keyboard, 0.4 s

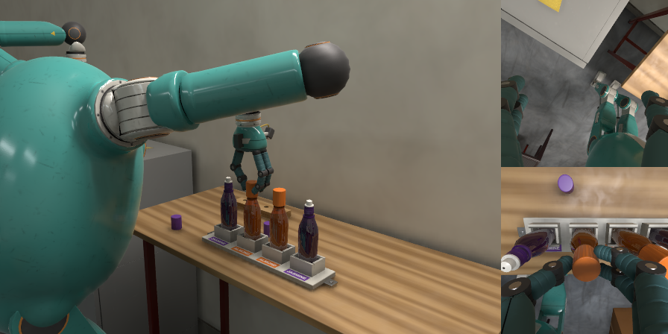R 2 331 1055, 5 100 0, 76 -4 -65, 22, tips 0 -20 145, 12 18 147, -12 19 146. L -536 205 1443, -1 100 -1, 97 0 -25, 126, tips 0 75 145, 12 -74 147, -12 -74 147. Base. Camera 501, 0 26 97, 100 0 0

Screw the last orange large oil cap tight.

R> q16 z12 thumb 0 -5 0 index 0 7 0 middle 0 5 0
